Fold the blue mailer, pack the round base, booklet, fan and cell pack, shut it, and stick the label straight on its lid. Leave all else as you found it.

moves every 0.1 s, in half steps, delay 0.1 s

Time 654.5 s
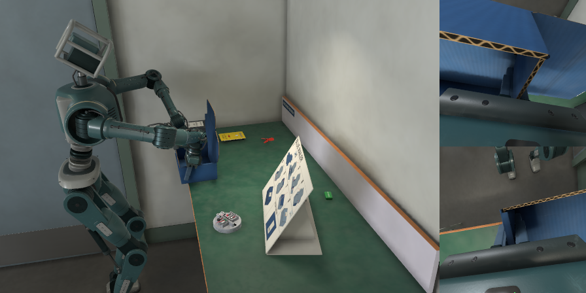C524 R445720668467594493483502599010e436641608 L450725731530595504484500599002e401631782

R494538497492498500500
R493536496491500503508
R490536496
R487534495493500510508
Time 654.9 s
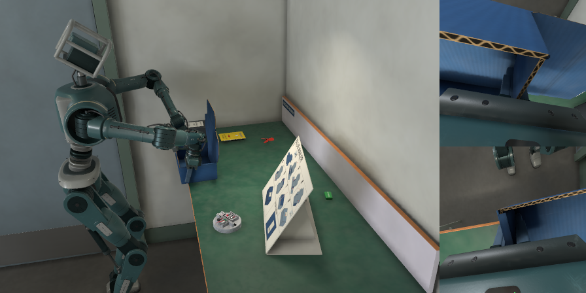C524 R446723668471596492483503599012e436642608 L450725731530595504484500599002e401631782

R487532495
hold
R486528497
R487516498498498516500
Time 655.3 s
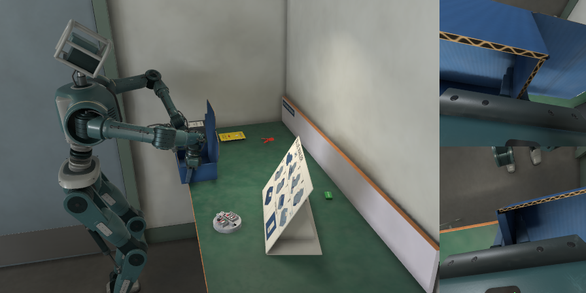C524 R446723668473596493483503599011e436642608 L450725731530595504484500599002e401631782

R486504500502498517500
R489502500
hold
hold
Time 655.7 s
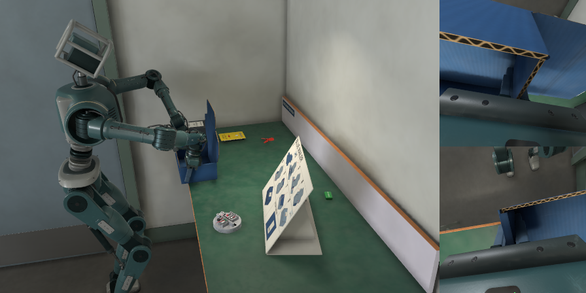C524 R445722668469595494482500598011e436642607 L450725731530595504484500599002e401631782

B501499501
R494508500500500506508 B502495506
B503489513
B504483520
B506478526
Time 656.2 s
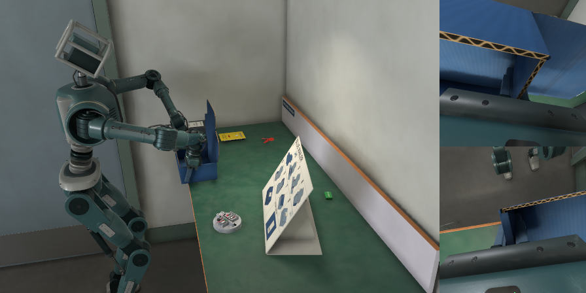C524 R446722668469595494481500598010e438642606 L450725732530595505483501599002e400631781

B508474531
R501508499497500506500 B509470536
B510467540
B510465542
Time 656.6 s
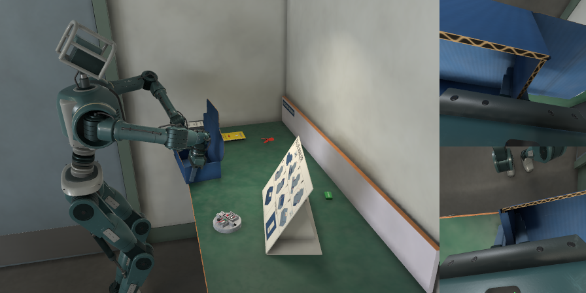C524 R451722668469595491472500596010e449642606 L450725732530595507474501597002e396631777

B511464544
B511464544
B511465543
B510466541
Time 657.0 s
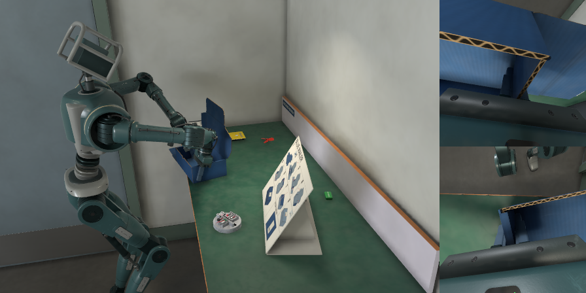C524 R459722669471595487460500592010e465642607 L450725732528595511462500593002e390631769

B509468538
B508472534
B507477529
B506481524
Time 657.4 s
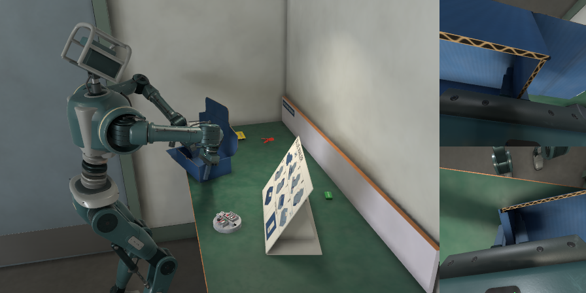C524 R466722671473595484450500586010e479642610 L450725732527595514452500588002e386631762

B504485518
B502491511
hold
hold
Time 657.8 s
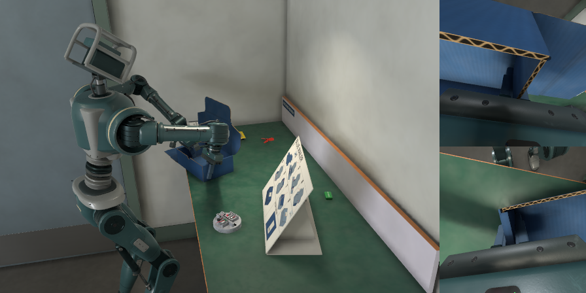C524 R470722672473595483445500584010e486642612 L450725732526595516447500585002e384631759

R501502501500500500490 L501502501500500500520
hold
hold
hold
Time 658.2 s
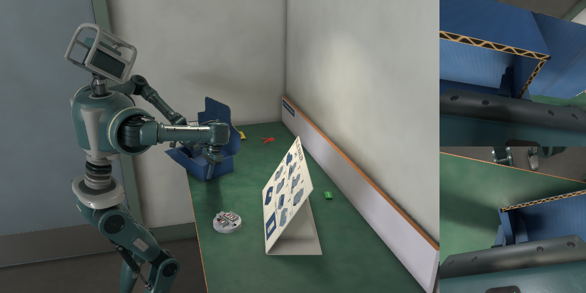C524 R470722672474595483445500584009e486642611 L450725732526595516447500585011e384631759

hold
L497484500
L489454500
L484432498500500500500
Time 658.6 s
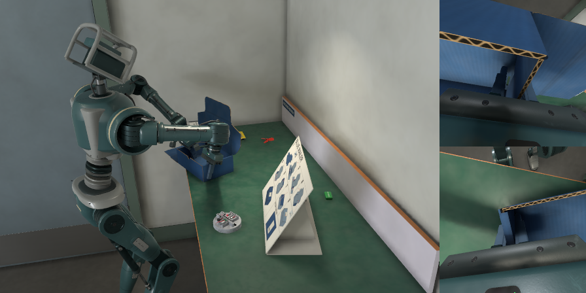C524 R470722672474595483445500584009e486642611 L450724732526595516447500585022e384631759

L483426500e471452511
L482428501e470452509
L480430505500500503478e467454509
L467448520497498494500
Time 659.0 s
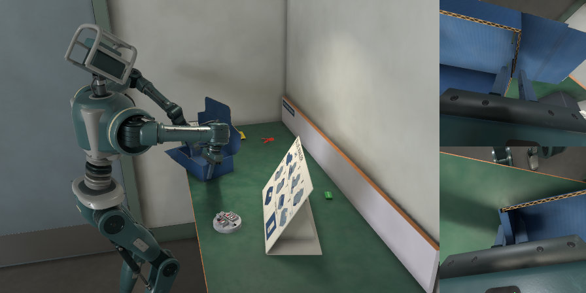C524 R470722672474595483445500584009e486642611 L446709732526595516447500585022e377621762

L444478542491496481500
L424502556487496471500
L418510556487496469500e323554525
L417520549487494469500e326558503
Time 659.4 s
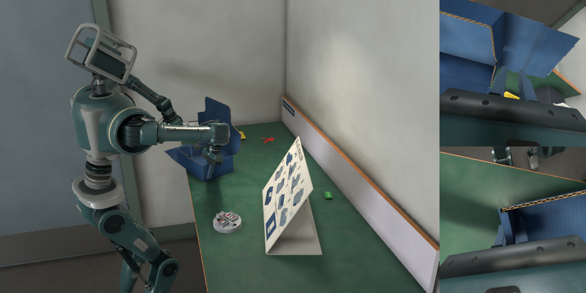C524 R470722672474595483445500584009e486642611 L435702740537592511446511583022e356620768

L417530540485494470500e339550482
L416542530485496470500e351544462
L417550523487496469500
L423550518488494473500
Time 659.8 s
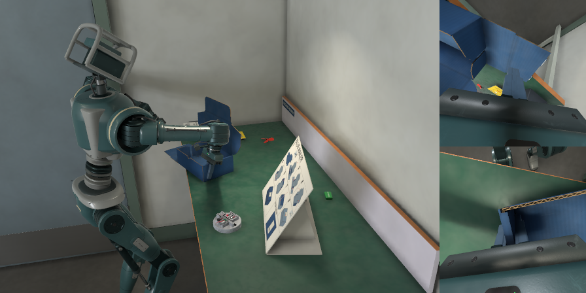C524 R470722672474595483445500584009e486642611 L417708749557582504448532579000e321631765

L435542515489494477500
L443538516491496479500
L462526509493498484500
L483512502
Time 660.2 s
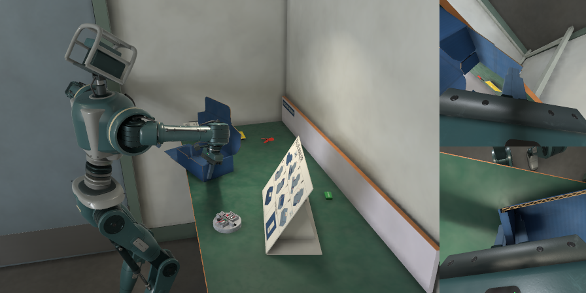C524 R470722672474595483445499584009e486642611 L403717752571570500453548574000e303634757

hold
L500500500
hold
hold
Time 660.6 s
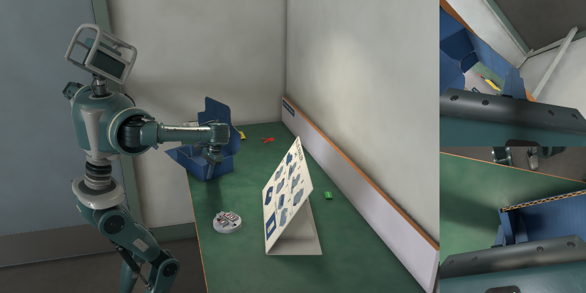C524 R470722672474595483445499584009e486642611 L401718753573568499454550573000e302634756

hold
hold
Le506496503
hold
hold
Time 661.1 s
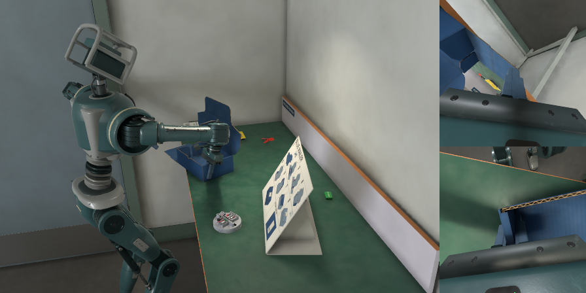C524 R470722672474595483445500584009e486642611 L401718753573568499454550573000e302634756

hold
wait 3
Le501500501
Le501500501
Le501500501
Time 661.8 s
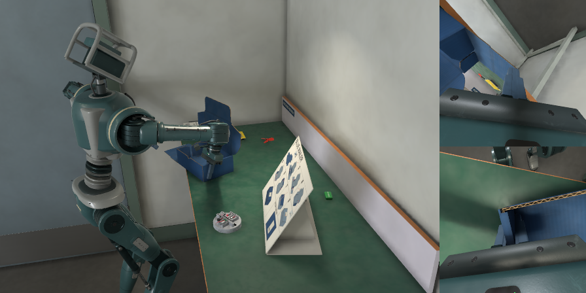C524 R470722672474595483445500584009e486642611 L401718753573568499454550573000e302634756

Le501500501
Le500500500
Le500500500
Le500500500
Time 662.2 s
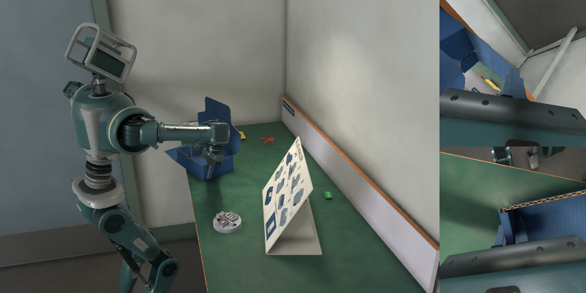C524 R470722672474595483445500584009e486642611 L401718753573568499454550573000e303633756

Le500500500
Le500500500
Le500500500
Le500500500
Le500500500
Le500500500
Le500500500
Le514486509
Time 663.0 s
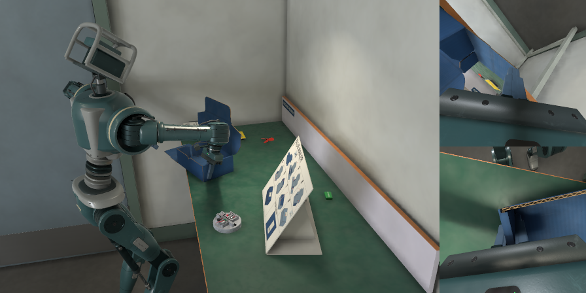C524 R470722672474595483445500584009e486642611 L401718753573568499454550573000e302633756

Re501500501
Le511486509
Le515486510
L503500500e501500501
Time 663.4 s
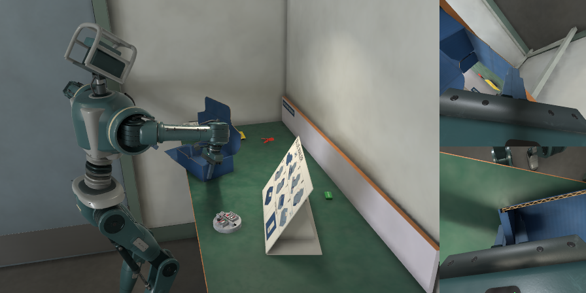C524 R470722672474595483445500584009e486642612 L401719753573568499454550573000e303633756

R500506500 L508516500504494490500e517508512
R500510500 L516536496510488479500
R500512500 L524548491515482469500
L537554484517480459500e559570524
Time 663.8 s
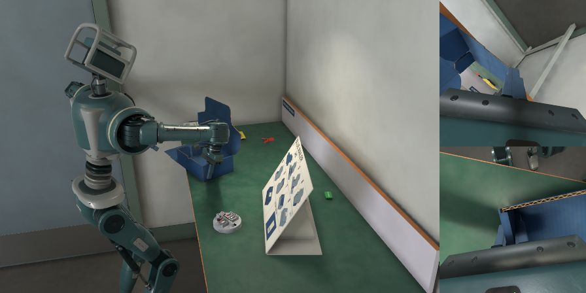C524 R470722672474595483445500584009e486642612 L400722754573568505451547573000e304634757

L557552479514482454500e540608504
L567550478508486456500e469674433
L570548486e415740338
L562552502
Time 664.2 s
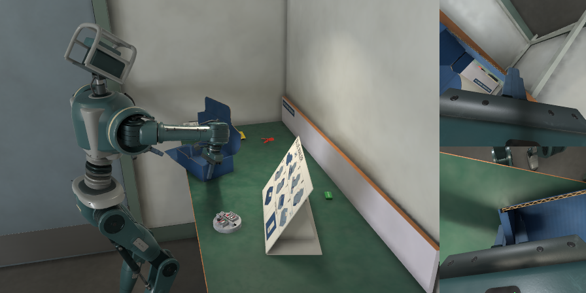C524 R470722672474595483445500584009e486642612 L408729751582556512456548576000e312644760

L532530528
L496502551496472487500
L474474557492476497500
L475450546488490508500
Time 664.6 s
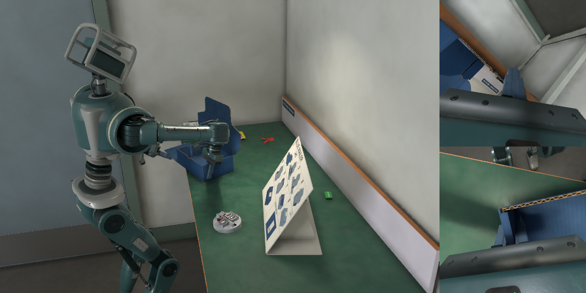C524 R470722672474595483445500584009e486642612 L418730747586550511459553574000e309664752

L500444508487506512500
L516452490486512514500
L514458486486512514500
L516458488487512512500e521454525
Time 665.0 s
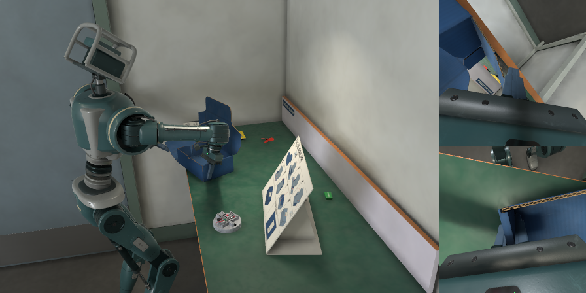C524 R470722672473595484446499584009e486642612 L417720749581558503456557570000e308652756

L516462485487512512500
L519462482488514514500
L519456485490514515500
L519450485488516517500
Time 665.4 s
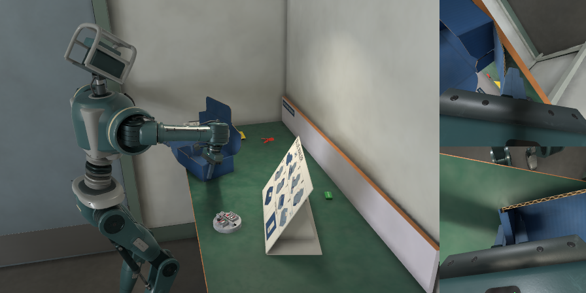C524 R470722672473595484447499585009e486642611 L420712746575566491457559568000e312644760

L520448484488516520513
L523450478488520522500
L526454475487522527526
L529460472485522528500
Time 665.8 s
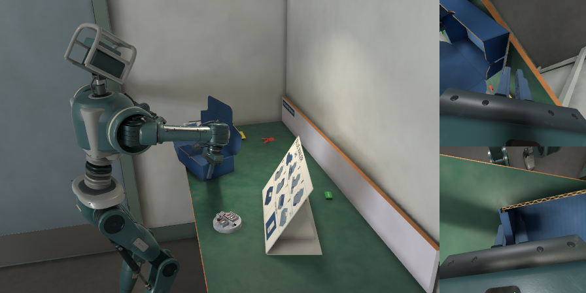C524 R470722673472595487448497585009e486642610 L423702741562575476457558569015e316642763

L532464470488520528523
L533470465488520528500
L535478461485520528522
L536492463482520528500
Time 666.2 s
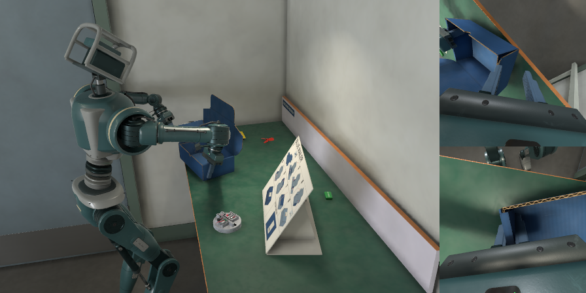C524 R470722674469595489449493586010e487643609 L428696734540583462456554572046e331646766

L535504464478520526523
L523524469475522526500
L516532476475522523513
L513538482480520522500
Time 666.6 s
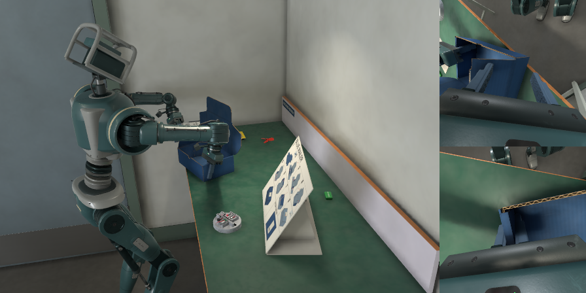C524 R470722673474595484446499584009e486642611 L434698727517581444457557570078e349651767

L513538485484516521494
L509534486494510517500
L509526486507504513484e536496494
L510518485515502513500e534488495
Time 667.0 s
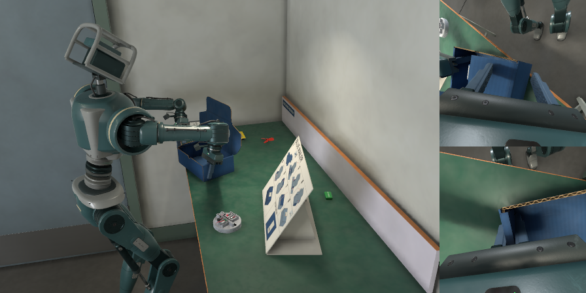C524 R470722673474595484446499584009e486642612 L437704723501576435457559569070e361656763

L512512486520500512500
L507506490513498507500
hold
hold
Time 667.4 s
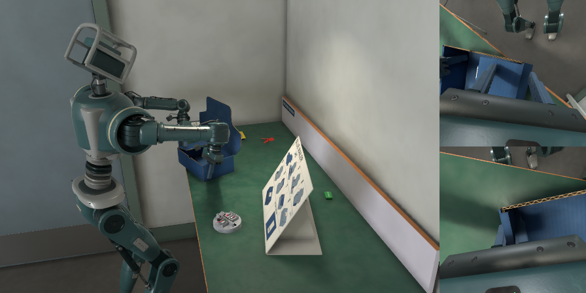C524 R470722673474595484446499584009e486642612 L438706721496582442454549574063e367654762

L501508499514504509496
L501512499525506515493
L501516499531504518500
L501520501531502518497
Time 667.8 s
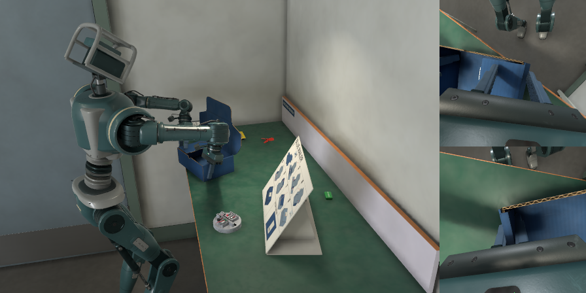C524 R470722673474595484446499584009e486642612 L439707720489587452453538580056e371652762

L500526503531500518500
L498532504531500518496
L498538504528500518500
L498544507525500518494
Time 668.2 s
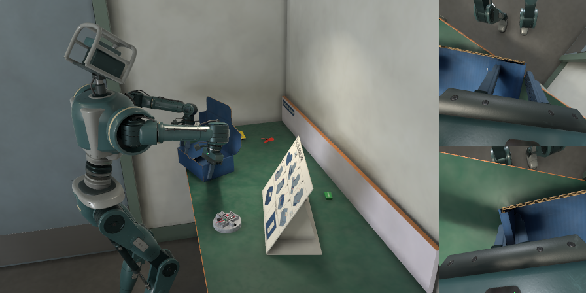C524 R470722673474595484446499584009e486642612 L438713721477593473450513586049e379651758

L497546508517500512500
L496544507510500504490
L494532508
L496516510501500501484
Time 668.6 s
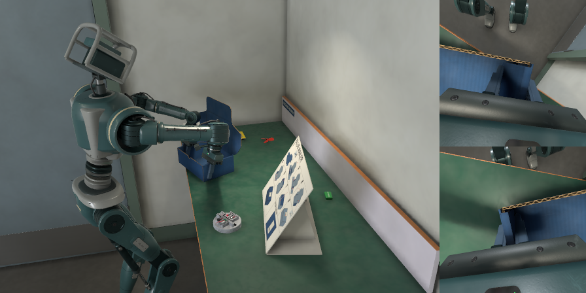C524 R470722673474595484446499584009e486642612 L438722722471594482449500586034e385653755

L494508514501500501500
L492506518506500503490
L492506518507500504490
L490506521508500506490
